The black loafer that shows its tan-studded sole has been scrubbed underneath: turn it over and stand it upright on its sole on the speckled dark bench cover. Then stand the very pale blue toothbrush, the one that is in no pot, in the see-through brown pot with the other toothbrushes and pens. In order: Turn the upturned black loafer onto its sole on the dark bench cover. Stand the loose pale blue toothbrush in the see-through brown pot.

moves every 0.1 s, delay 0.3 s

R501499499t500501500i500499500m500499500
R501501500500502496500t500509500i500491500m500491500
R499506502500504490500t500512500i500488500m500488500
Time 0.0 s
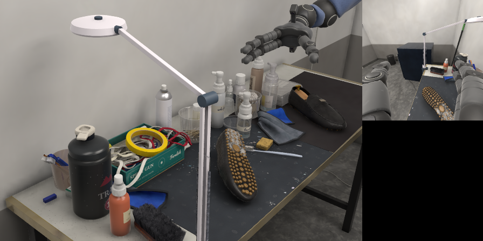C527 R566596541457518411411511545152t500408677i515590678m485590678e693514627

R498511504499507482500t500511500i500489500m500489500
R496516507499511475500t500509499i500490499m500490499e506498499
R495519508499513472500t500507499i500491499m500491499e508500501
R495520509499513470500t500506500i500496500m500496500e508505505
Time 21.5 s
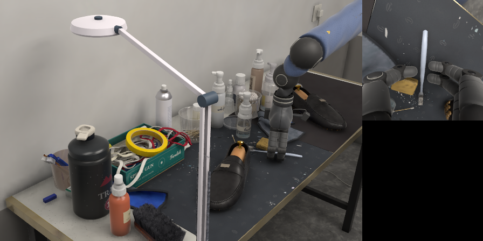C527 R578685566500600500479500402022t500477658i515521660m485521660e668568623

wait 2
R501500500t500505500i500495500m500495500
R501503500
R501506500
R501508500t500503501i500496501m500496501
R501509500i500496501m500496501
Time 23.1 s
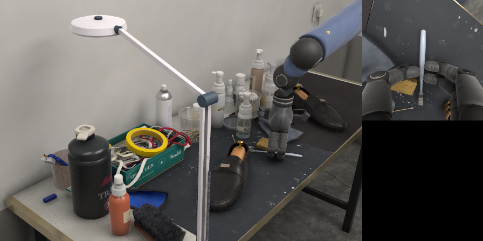C527 R578686566499600500479500402007t500483657i515513658m485513659e668569623

R502507500t500512494m500490496
hold
hold
R501492500t500509496i500492498m500492498
R501484500t500507497i500494498m500494498
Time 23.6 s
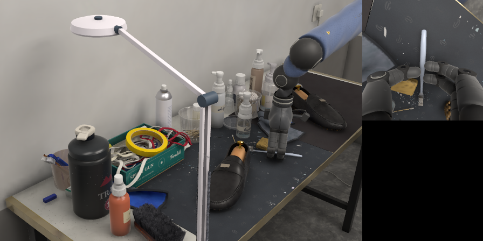C527 R578686566499600500479500402005t500485656i515513658m485512658e668569623

R499469497t500506497i500495498m500495498
R496456494500499502500t500505497m500497498
R489447488499498505500t500504497i500496498
R482444484498497507500t500504498i500497499m500498499
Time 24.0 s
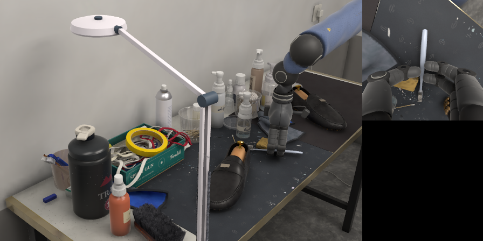C527 R578682567500600500479500402004t500485657i515513659m485511659e669567623

R475446482498496508500t500503498
R468449482498496510500t500505498i500496499m500497499
R458458484498496512500
R450467487497495513500
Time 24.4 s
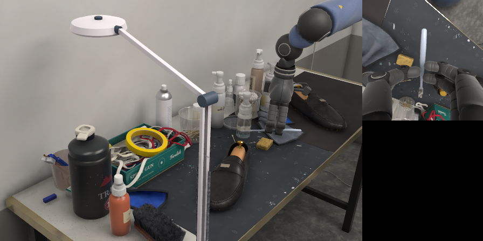C527 R572659561492600498482496402004t500485657i515512659m485511659e675559618

R444477489497495513500m500497499
R441485491498496514500
R440488492498495514500
R439488492498495514500m500497499e474513500
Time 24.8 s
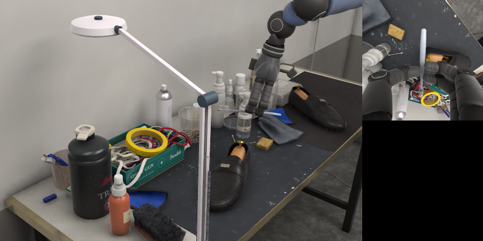C527 R551642555476597494491491401004t500485658i515512659m485511659e673554612

R439489492498495514500
R439490493498496515500
R439491492498496515500
R439492491498496515500
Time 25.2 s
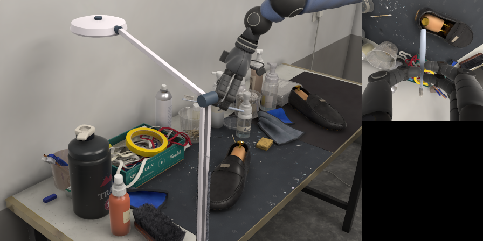C527 R521636552457590489501488401004t500485658i515512659m485511659e659557607

R438495490498496516500
R438498489499496516500
R439501489499496516500
R439502487499496517500
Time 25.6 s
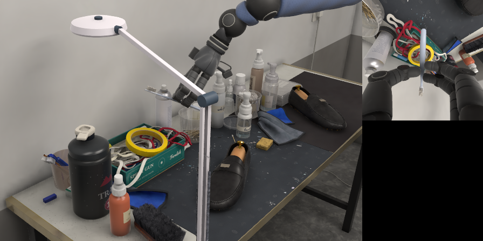C527 R493633548441579484510487401004t500485658i515512659m485511659e647561604

R439504487499496517500
R441505486500496517500e463531494
R446505487500497515500e463539499
R454503489499498513500e467537499
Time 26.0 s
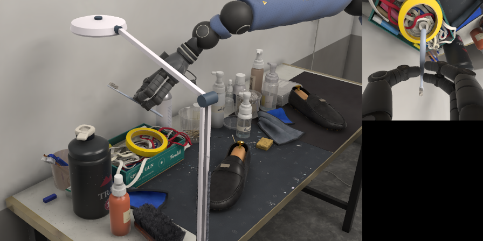C527 R469633544428567480518489402004t500485658i515512659m485511659e636567601

R465503493499498511500
R477501495500499508500
R490500497500500505500
hold
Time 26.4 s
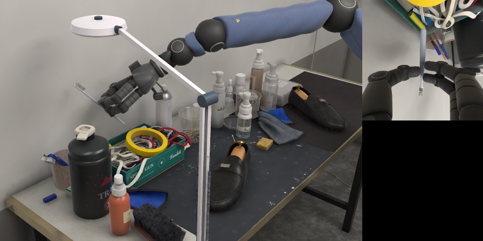C527 R446635540418553476524494403004t500485658i515512659m485511659e621579597

R501500500
hold
hold
R501498499
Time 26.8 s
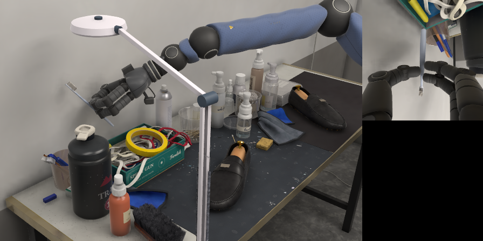C527 R441635539416548476525495403004t500485658i515512659m485511659e618582596

R496499494
R487500486499499501500
R478503478
R473505474499499501500
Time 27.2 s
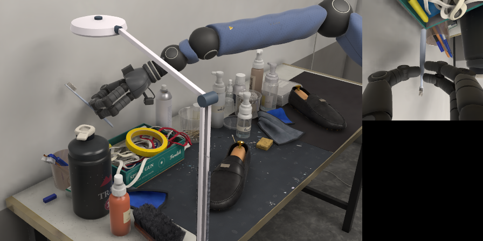C527 R441635539415548476525495403004t500485658i515512659m485511659e618583596

R472504471e470523474
R473503474499499501500e469536483
R476505477e469547490
R482513483499500502500e475544495
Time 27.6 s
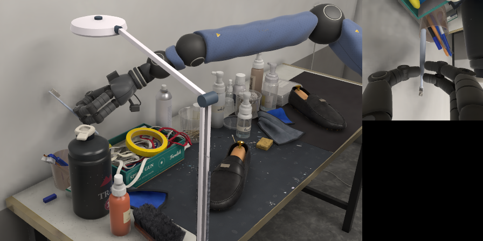C527 R430637529416547474526494404004t500485658i515512659m485511659e609586588

R489521489e482535497
R496522495e490526502
R501523498e495520505
R503522501e496516505
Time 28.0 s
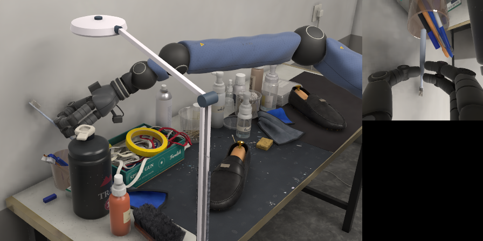C527 R420643521415546473527493404004t500485658i515512659m485511659e598601582

R503521502e497515505
R503519501
R503515500
R502508500
